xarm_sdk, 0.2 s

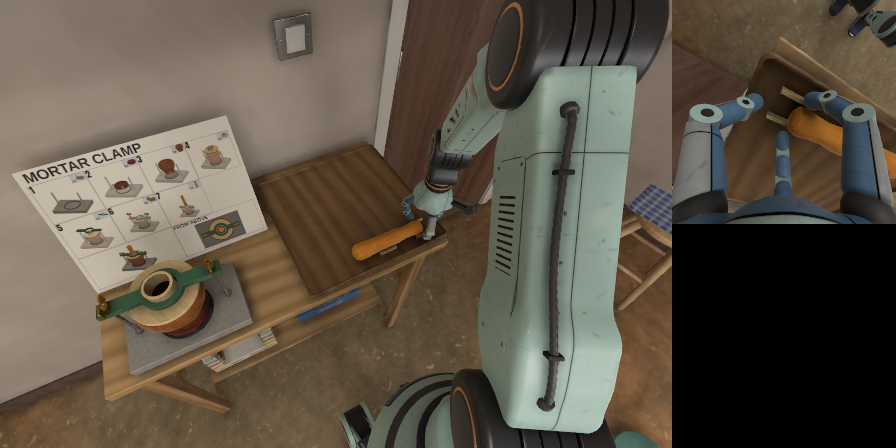R 399 -213 32, 0 -2 -100, -8 100 -2, 55, tips 0 -35 146, 32 16 146, -32 16 146. Base. Camera 39 183 706, 54 -22 -82, -38 -93 0
arm.set_servo_cartesian([399.3, -212.6, 32.2, -178.9, 0.2, -175.6])
arm.set_gripper_position(329)
arm.move_thumb(0.0, -35.3, 146.4)
arm.move_index(31.6, 15.9, 146.1)
arm.move_middle(-31.8, 16.3, 146.2)
base.move(0.0, 0.0, 0.0)

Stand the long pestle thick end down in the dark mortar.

arm.set_servo_cartesian([399.3, -212.7, 31.9, -178.9, 0.1, -175.6])
arm.set_gripper_position(353)
arm.move_thumb(0.0, -36.7, 146.5)
arm.move_index(32.4, 19.2, 146.4)
arm.move_middle(-32.6, 19.1, 146.3)
